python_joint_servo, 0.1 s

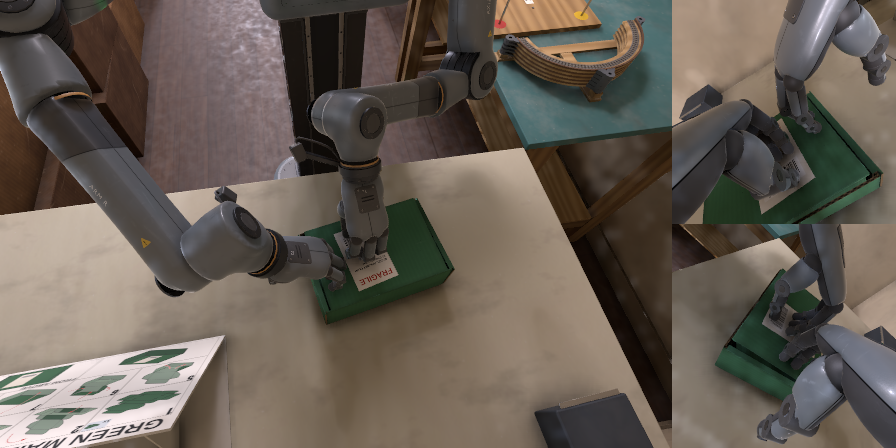R joints 73 63 -95 81 -51 52 101, 543 -154 908, 1 -13 -99, -4 99 -13, 77, tips 16 0 124, 28 93 125, 6 93 124, -17 93 121. L joints 27 10 -54 105 -2 -94 72, 500 -60 905, -4 -10 -99, -99 -13 6, 19, tips 17 -30 124, 25 -64 125, 6 -66 124, -14 -65 121. Torso joints 692. Base. Camera 776 -147 1520, -45 10 -89, 20 98 1
right.servo_j([1.280, 1.098, -1.655, 1.417, -0.885, 0.900, 1.754])
right.gripper.move(0.077)
right.move_thumb(0.016, 0.000, 0.124)
right.move_index(0.028, 0.093, 0.125)
right.move_middle(0.006, 0.093, 0.124)
right.move_ring(-0.017, 0.093, 0.121)
left.servo_j([0.477, 0.174, -0.947, 1.825, -0.039, -1.646, 1.248])
left.gripper.move(0.019)
left.move_thumb(0.017, -0.030, 0.124)
left.move_index(0.025, -0.064, 0.125)
left.move_middle(0.006, -0.066, 0.124)
left.move_ring(-0.014, -0.065, 0.121)
torso.move(0.692)
base.move(0.000, 0.000, 0.000)

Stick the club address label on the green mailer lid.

right.servo_j([1.283, 1.092, -1.661, 1.413, -0.895, 0.897, 1.760])
right.move_thumb(0.017, 0.000, 0.124)
right.move_index(0.028, 0.095, 0.125)
right.move_middle(0.006, 0.094, 0.124)
right.move_ring(-0.017, 0.094, 0.121)
left.servo_j([0.472, 0.216, -1.024, 1.904, -0.032, -1.693, 1.324])
left.move_middle(0.006, -0.065, 0.125)
torso.move(0.691)
